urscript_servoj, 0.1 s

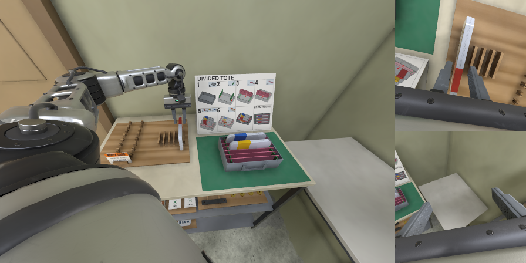R joints 19 110 36 117 -78 76 9, 377 -330 559, 87 4 -50, 27 -88 39, 110. L joints 67 74 -70 87 -88 92 -121, 407 437 123, -12 -13 -98, -73 68 0, 30. Torso joints 447. Base. Head 42 43. Camera 102 55 504, 55 49 -68, 67 -75 0
servoj([0.3334, 1.9188, 0.6281, 2.0412, -1.3529, 1.3230, 0.1629]) # right
rq_move(0) # right
servoj([1.1637, 1.2864, -1.2221, 1.5109, -1.5315, 1.6114, -2.1181]) # left
rq_move(185) # left
set_torso([0.447])
set_base([0.000, 0.000, 0.0000])
set_head([0.7291, 0.7490])

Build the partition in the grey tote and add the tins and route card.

servoj([1.1330, 1.2797, -1.2330, 1.5004, -1.5392, 1.5694, -2.1234]) # left
set_head([0.7264, 0.7486])
